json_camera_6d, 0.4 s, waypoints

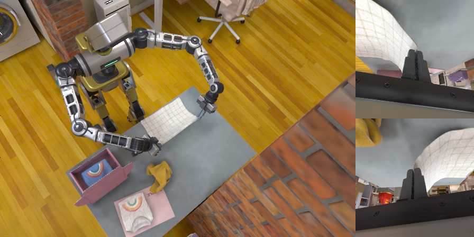R -99 148 1501, 44 12 89, -64 -65 41, 1. L 124 -10 1601, -42 74 52, 64 65 -41, 3. Base. Camera 1546, 8 -42 -90
{"right": {"position": [-0.099, 0.148, 1.501], "rotation": [-0.627, 0.749, 0.216, -0.640, -0.653, 0.405], "gripper": 0.001}, "left": {"position": [0.124, -0.010, 1.601], "rotation": [0.640, -0.168, 0.750, 0.645, 0.648, -0.406], "gripper": 0.003}, "base": [0.000, 0.000, 0.000]}

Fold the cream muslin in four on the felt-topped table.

{"right": {"position": [-0.108, 0.119, 1.504], "rotation": [-0.595, 0.785, 0.173, -0.660, -0.600, 0.451], "gripper": 0.000}, "left": {"position": [0.119, -0.031, 1.601], "rotation": [0.684, -0.142, 0.715, 0.620, 0.630, -0.468], "gripper": 0.006}, "base": [0.000, 0.000, 0.000]}
